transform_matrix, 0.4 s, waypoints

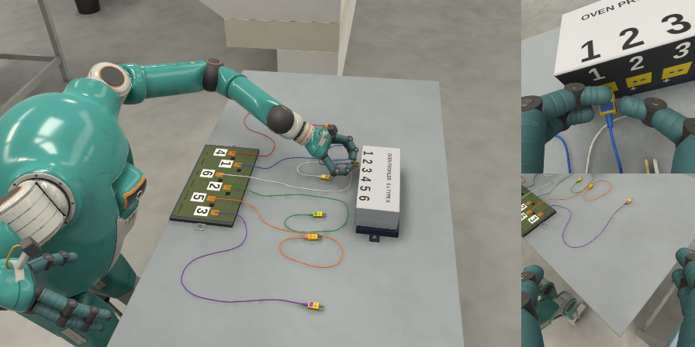R 187 -404 268, 63 43 -64, 54 -84 -3, 126, tips 0 -75 146, 12 74 147, -12 74 147. L 706 176 46, 83 -13 -54, -33 -89 -31, 14, tips 0 18 130, 12 -5 127, -12 -20 132. Base. Camera 508 -937 923, -4 78 -63, 100 1 -5
right matrix: 0.556 0.539 0.633 0.187 0.326 -0.842 0.431 -0.404 0.765 -0.033 -0.643 0.268; gripper: 0.126; thumb: 0.000 -0.075 0.146; index: 0.012 0.074 0.147; middle: -0.012 0.074 0.147
left matrix: 0.445 -0.334 0.831 0.706 -0.435 -0.892 -0.125 0.176 0.783 -0.306 -0.542 0.046; gripper: 0.014; thumb: 0.000 0.018 0.130; index: 0.012 -0.005 0.127; middle: -0.012 -0.020 0.132
base: 0.000 0.000 0.000

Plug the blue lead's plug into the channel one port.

left matrix: 0.307 -0.419 0.854 0.691 -0.591 -0.788 -0.174 0.178 0.746 -0.451 -0.490 0.041; gripper: 0.019; thumb: 0.000 0.019 0.130; index: 0.012 -0.016 0.130; middle: -0.012 -0.018 0.131
